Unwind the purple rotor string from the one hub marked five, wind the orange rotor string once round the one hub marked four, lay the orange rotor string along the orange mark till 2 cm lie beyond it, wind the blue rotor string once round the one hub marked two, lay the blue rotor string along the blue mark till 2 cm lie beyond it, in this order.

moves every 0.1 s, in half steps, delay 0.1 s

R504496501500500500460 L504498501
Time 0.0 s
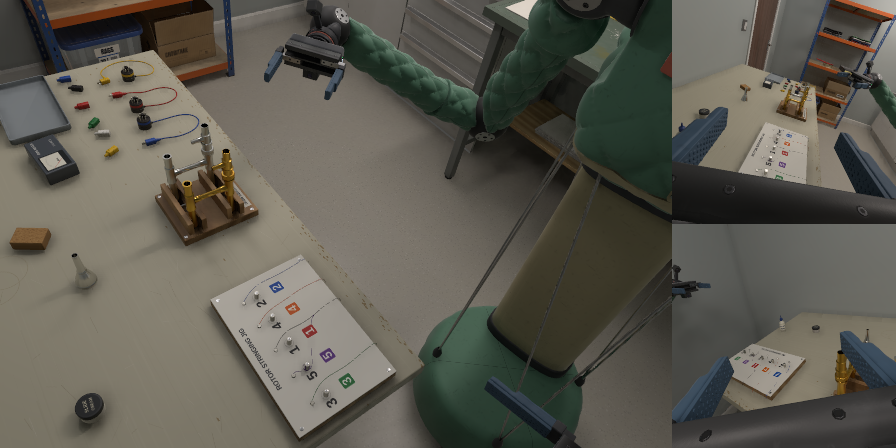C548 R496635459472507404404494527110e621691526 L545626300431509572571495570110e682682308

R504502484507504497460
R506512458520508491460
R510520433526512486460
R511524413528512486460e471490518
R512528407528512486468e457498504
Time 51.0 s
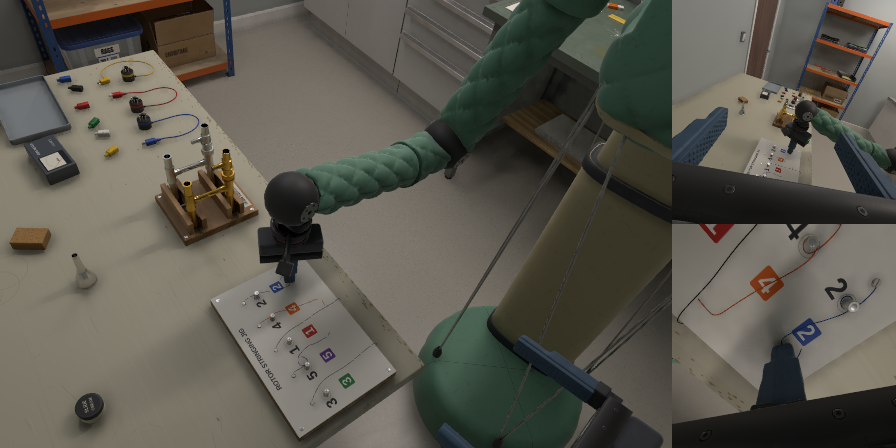C548 R498699394501600500401501490000e586678478 L544604300431509572571495570110e683659308

R506496501500536502500
R506496501500536502500
R506496501500536500500
R506498501500536500500
R506498501500536500500e517504464
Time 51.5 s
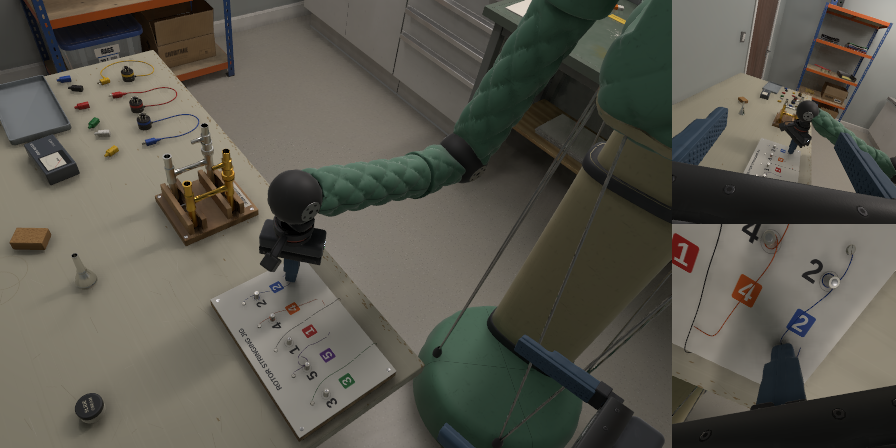C548 R499698394500600499403500524000e594680469 L545604300431509572571495570110e683659308

R506498501500536500500
R506498501502536500500
R506498501502536500500e531504440
R506496499500536500500e542502419
R506496499500536502500e546498408
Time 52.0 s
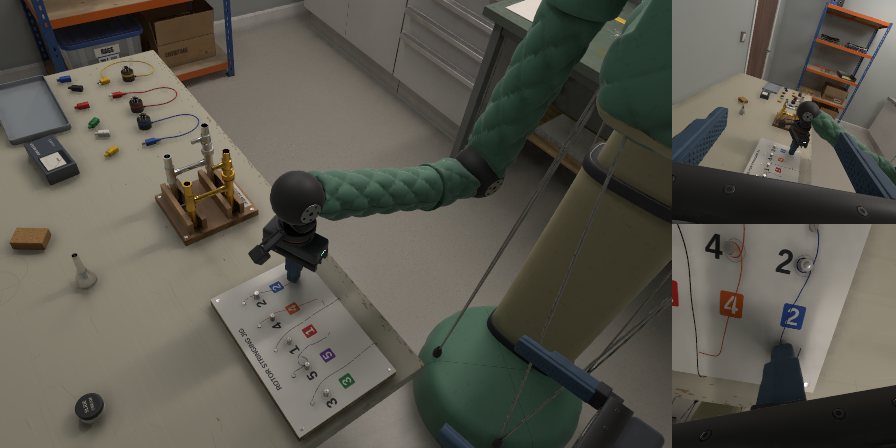C548 R500699394500600499417501555000e604682456 L545604300431509572571495570110e683659308

R504496499502536502500e544494403
R504498501502536500500e540490407
R504498501500536500500
R504496501500534500500e509494465
R504498503502524500500
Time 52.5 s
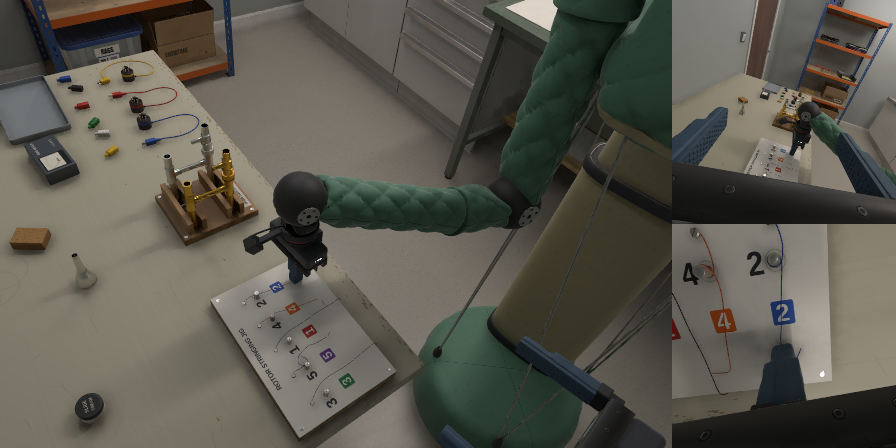C548 R501699393500600499440501580000e614680437 L545604300431509572571495570110e683659308

hold
hold
hold
R504498503500510500500e491500509
R508498503500518500500e496500501
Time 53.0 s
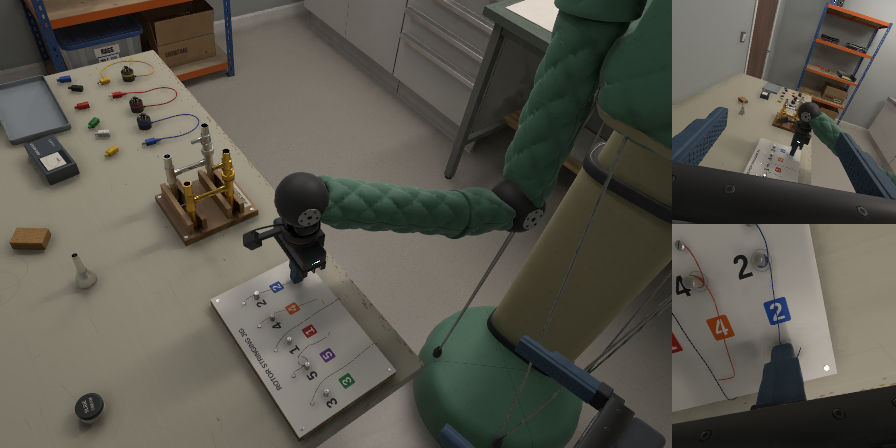C548 R501699393500600500447500585000e614680438 L545604300431509572571495570110e683659308

R507498505500512500500e499498492
R504498503498504500500e495498491
hold
hold
R501498504
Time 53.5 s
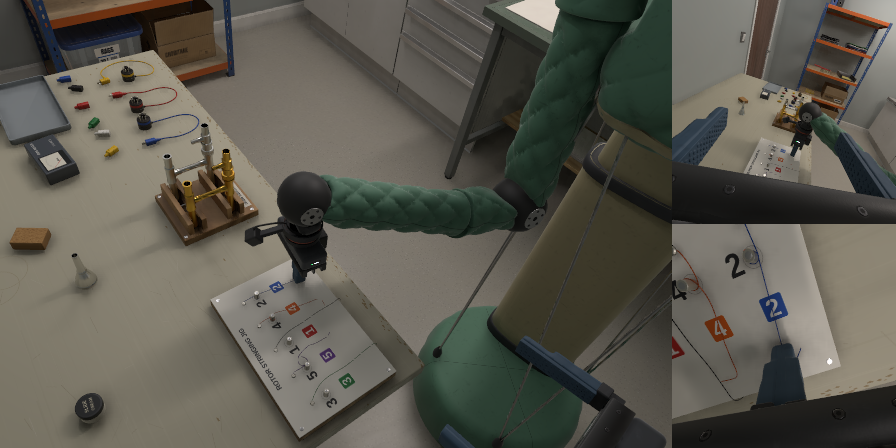C548 R502699394500600499453500589000e616680438 L545604300431509572571495570110e683659308

R503498505502498500500
hold
hold
hold
R500496500498500498500
R496496499498500498516
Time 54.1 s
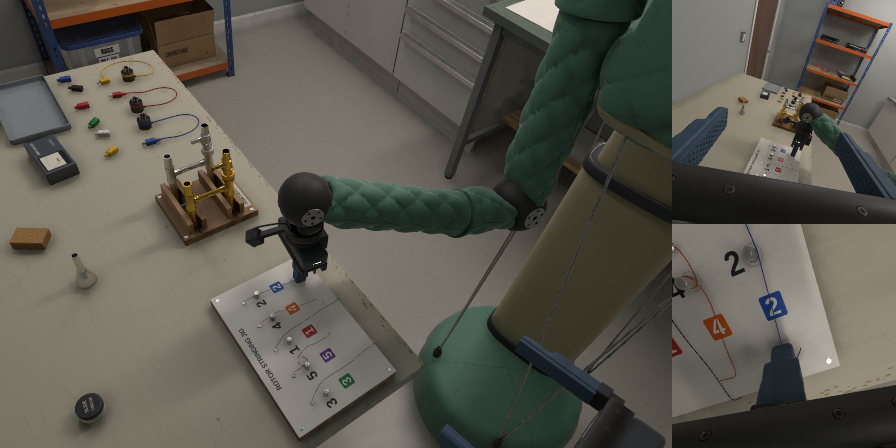C548 R503699394500600500453500588000e615680438 L545604300431509572571495570110e683659308

hold
hold
hold
R500496502500500502500
R500490500495496507500
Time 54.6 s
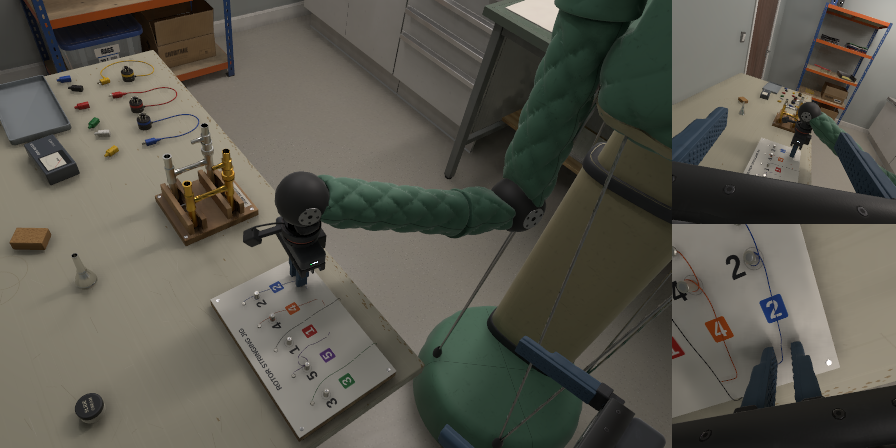C548 R502698394501600500453501588016e615680437 L545604300431509572571495570110e683659308

R498482500490492513500
R498476500485490518500e507508535
R498470500480488523534e513508546
R498470502480486525500e523506538
R498468502478486525500e528504530
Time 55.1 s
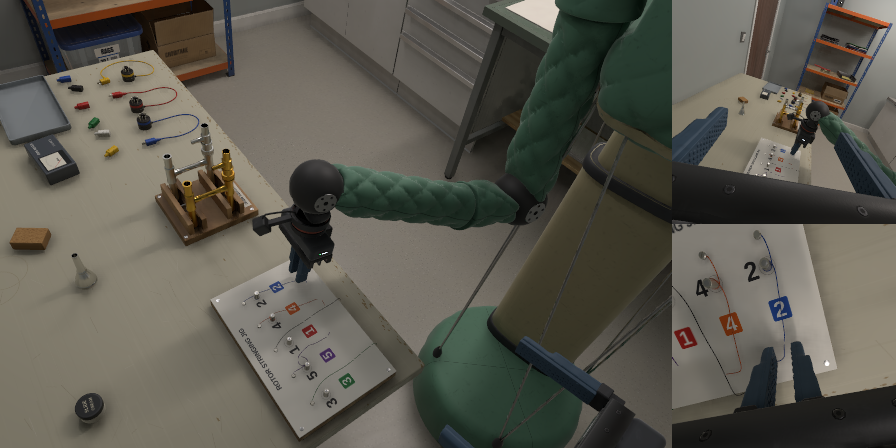C548 R501693393485598487445503583024e621681446 L545604300431509572571495570110e683659308

R500468502478486525500
R503468505478486527500
R503468505478486527500
R505468507480486525500e532500541
R507470509480486527500e532500547
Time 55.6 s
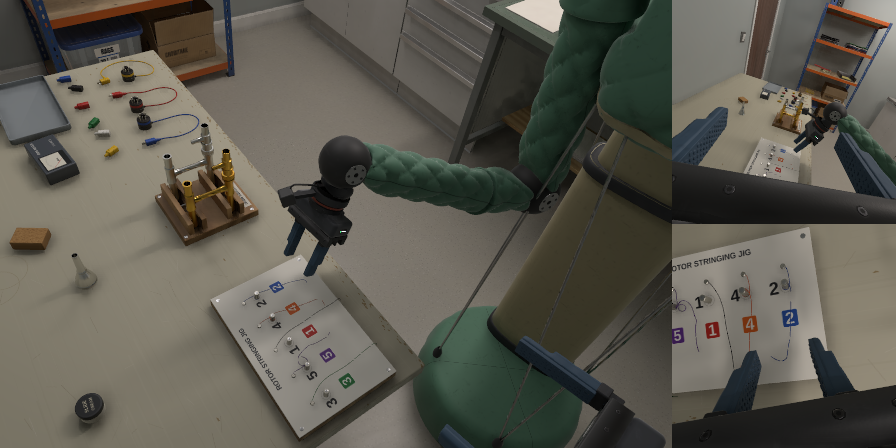C548 R502685393466587465433504575050e631682457 L545604300431509572571495570110e683659308

R506472511480486525500e532498545
R506476511480488523500e529498539
R507482507485490518500e522496531
R507492505
R502496502495498503500
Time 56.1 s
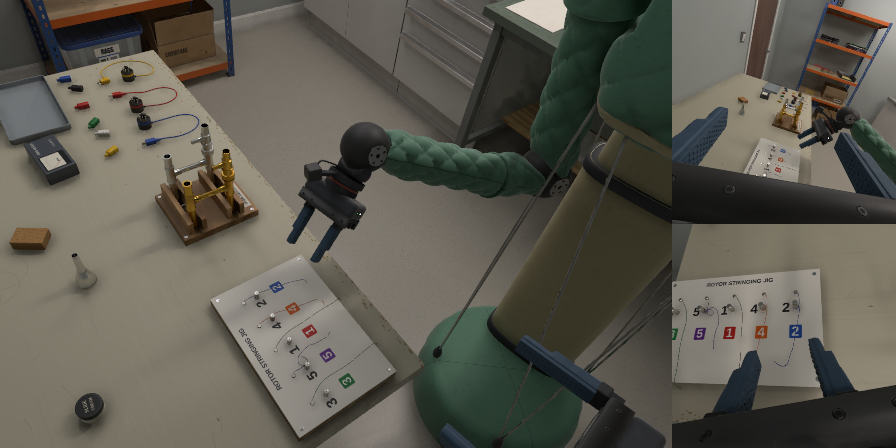C548 R503679396455573449425500566050e639681467 L545604300431509572571495570110e683659308

hold
R500498502500500500500
hold
R502498502
hold
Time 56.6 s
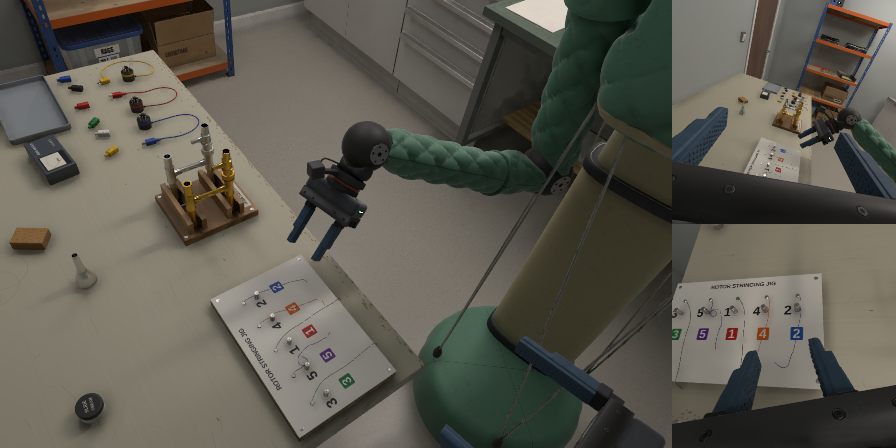C548 R503679395454572448425500566050e640681467 L545604300431509572571495570110e683659308

hold
hold
hold
hold
hold
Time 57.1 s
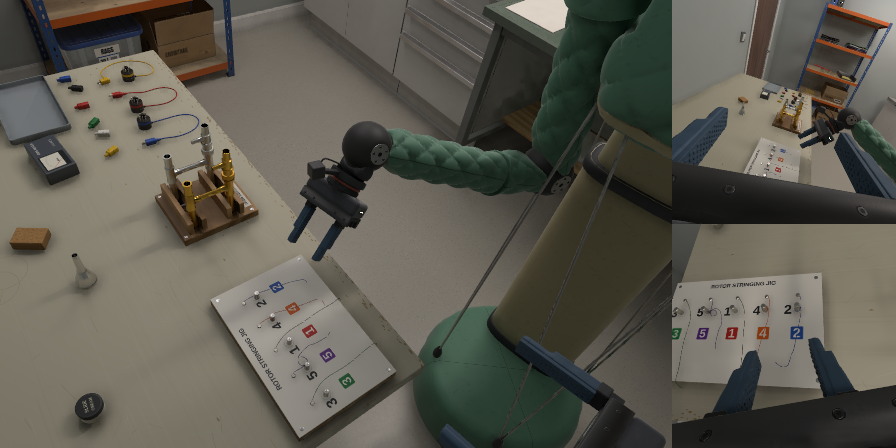C548 R503679395454572448425500566050e640681467 L545604300431509572571495570110e683659308

hold
hold
hold
hold
hold
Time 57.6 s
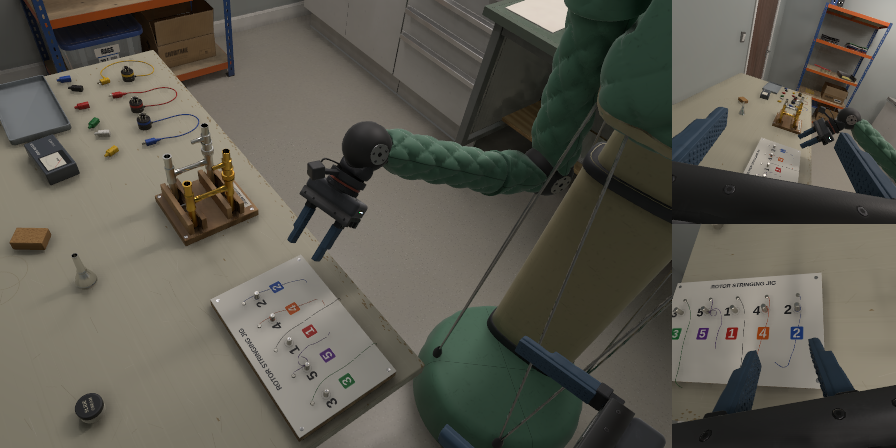C548 R503679395454572448425500566050e640681467 L545604300431509572571495570110e683659308

done
